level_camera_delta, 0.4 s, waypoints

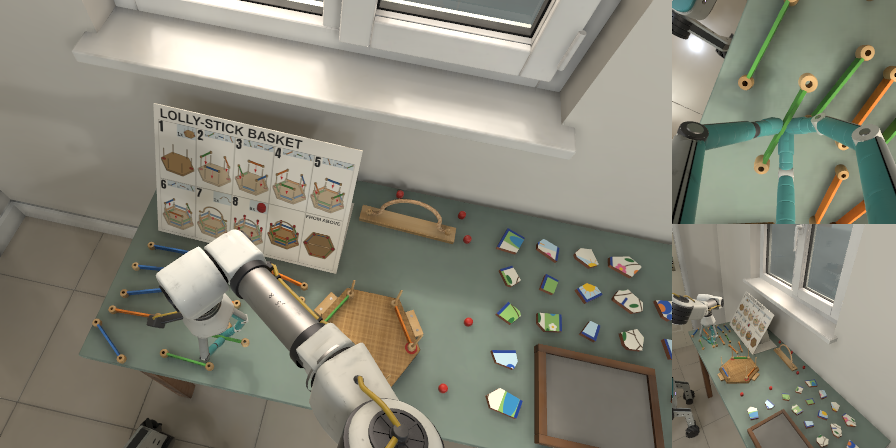R -167 921 240, 0 100 1, 25 -1 97, 0, tips 0 -7 198, 5 4 198, -2 4 198. Base. Camera 972, 5 88 47, 100 -6 0

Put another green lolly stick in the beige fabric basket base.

R567422495500551499551t500530486i464479478m535477477 B500500500
